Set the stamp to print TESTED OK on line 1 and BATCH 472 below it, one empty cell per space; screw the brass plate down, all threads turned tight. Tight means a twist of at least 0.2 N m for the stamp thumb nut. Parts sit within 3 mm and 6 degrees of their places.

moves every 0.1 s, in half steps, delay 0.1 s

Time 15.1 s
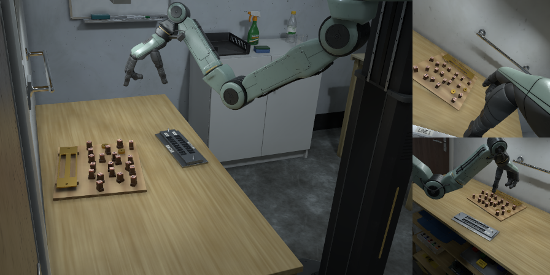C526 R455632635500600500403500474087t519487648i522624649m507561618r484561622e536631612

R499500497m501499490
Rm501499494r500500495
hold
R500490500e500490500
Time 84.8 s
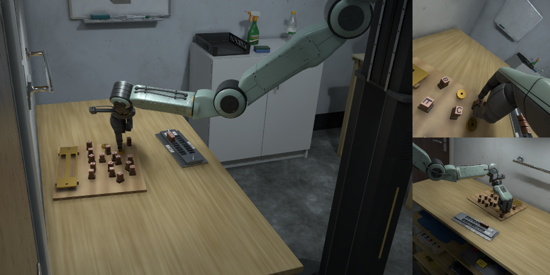C526 R432683621499600506483494598009t519536649i521577650m508552590r487549579e528623577

hold
Rt500502500i500499500
Rt500505500i500496500
hold
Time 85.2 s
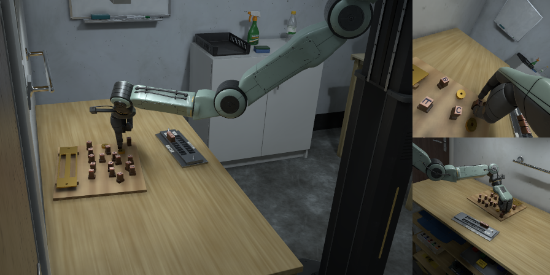C526 R432683621499600506483494598008t519537649i521576650m508552590r487549579e528624577

Rt500505500i500496500
Rt500504500i500495500
Rt500500499i500499500
Rt501503499i501496499m500500499r500500499
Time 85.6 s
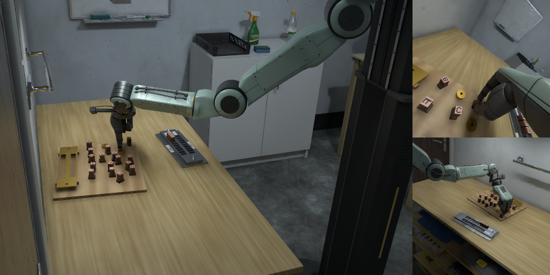C526 R432683621499600506483494598002t519541649i521572651m508552590r487549579e528624577

Rt501507497i501493497m500499496r500500496
R500498500t501508498
R500480500501498498500i501494498m500500496r500500496
R503462499503494499500m500500496r500500497
